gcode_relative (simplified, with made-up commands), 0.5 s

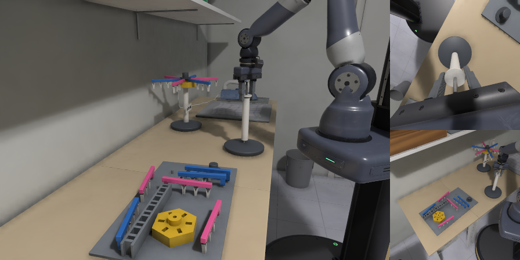R 259 -303 967, -1 0 -100, 95 31 0, 43. Base. Camera 745 665 1178, -26 -91 -31, -96 27 0

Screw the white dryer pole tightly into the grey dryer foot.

G91 G1 X1.1 Y0.0 Z-2.3 A0.0 B0.0 C0.0 S33.1
